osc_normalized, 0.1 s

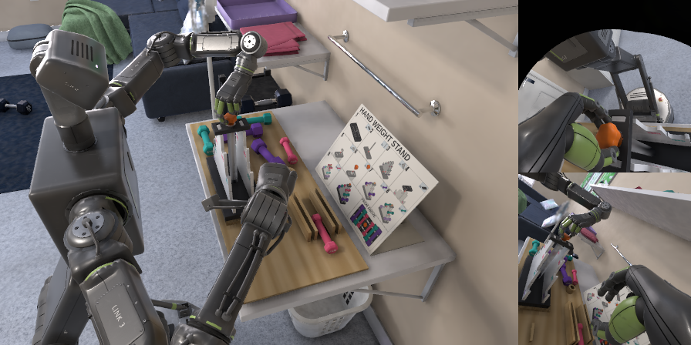R 398 -155 359, 22 42 -88, 40 79 47, 35, tips 15 22 124, 24 72 125, 6 72 125, -10 40 66, -21 39 60. L 400 249 312, 0 0 -100, 83 55 0, 34, tips 16 -23 124, 24 -71 125, 6 -72 125, -10 -43 56, -22 -42 51. Base. Camera 196 -733 953, 22 72 -66, 96 -29 -1

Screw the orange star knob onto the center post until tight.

[0.000, 0.000, 0.000, 0.000, 0.000, 0.000, 0.27, 0.000, 0.000, 0.000, 0.000, 0.000, 0.000, 0.000, 0.000, 0.000, 0.000, 0.000, 0.000, 0.000, 0.000, 0.000, 0.000, 0.000, 0.000, 0.002, 0.007, -0.088, 0.26, 0.001, 0.021, 0.000, 0.001, -0.016, 0.000, 0.000, -0.019, 0.000, 0.000, 0.000, 0.000, 0.000, 0.000, 0.000, 0.000, 0.000, 0.000]
